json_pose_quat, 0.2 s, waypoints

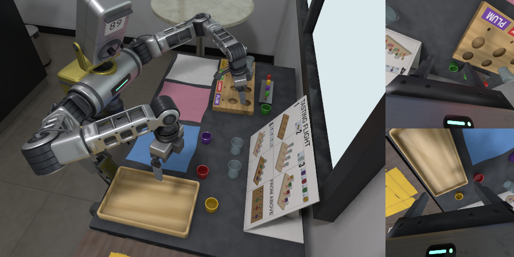R 430 -213 995, 0 0 -100, 0 100 0, 110. L 510 269 924, 22 11 -97, -43 90 1, 72. Base. Camera 697 -627 1665, -28 62 -73, 90 43 1
{"right": {"position": [0.430, -0.213, 0.995], "rotation": [0.000, 0.000, 1.000, 0.000], "gripper": 0.110}, "left": {"position": [0.510, 0.269, 0.924], "rotation": [0.123, -0.217, 0.968, 0.030], "gripper": 0.072}, "base": [0.000, 0.000, 0.000]}

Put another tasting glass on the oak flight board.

{"left": {"position": [0.517, 0.226, 0.924], "rotation": [0.123, -0.194, 0.973, 0.028]}}
